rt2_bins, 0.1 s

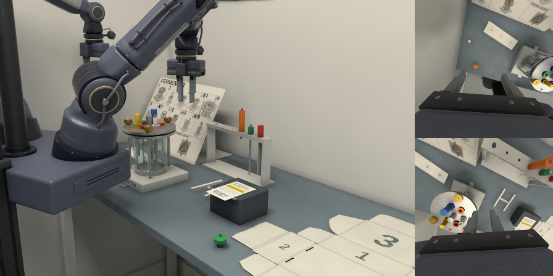R 441 -209 1035, 0 0 -100, 14 -99 0, 27. L 462 185 1072, 0 0 -100, -13 -99 0, 82. Base. Camera -710 -932 1290, 84 47 -27, 49 -87 0

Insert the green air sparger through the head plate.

0 137 112 128 129 129 135 191 128 128 128 128 128 128 65 128 128 128
